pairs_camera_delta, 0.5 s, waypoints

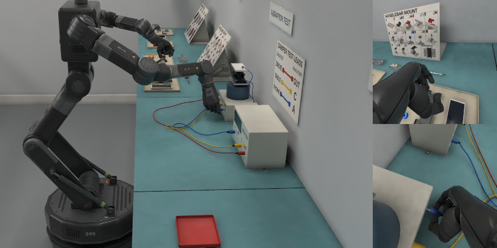R 159 -60 2271, 33 70 64, 3 66 -75, 1, tips 17 35 105, 18 57 108, 7 45 63, -10 43 56, -22 42 51. L -107 -370 2685, 23 97 9, -73 24 -64, 14, tips 17 -26 106, 17 -68 108, 6 -43 74, -10 -40 66, -21 -39 59. Base. Camera 823, 2 -93 -37

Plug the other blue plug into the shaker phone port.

R: position x=+15 y=-3 z=+3 rotation rx=+0.3 ry=-0.2 rz=-0.5 grip=-1 thumb thumb_x=+3 thumb_y=+16 thumb_z=-9 index index_x=+4 index_y=-17 index_z=-11 middle middle_x=+0 middle_y=+0 middle_z=+0 ring ring_x=+0 ring_y=+0 ring_z=+0 little little_x=+0 little_y=+0 little_z=+0 | L: position x=+1 y=+1 z=+1 rotation rx=+0.0 ry=+0.0 rz=+0.1 grip=+1 thumb thumb_x=+0 thumb_y=+0 thumb_z=+0 index index_x=+0 index_y=+0 index_z=+0 middle middle_x=+0 middle_y=+0 middle_z=-1 ring ring_x=+0 ring_y=+0 ring_z=+0 little little_x=+0 little_y=+0 little_z=+0 | base forward=+0 left=+0 turn_left=+0.0
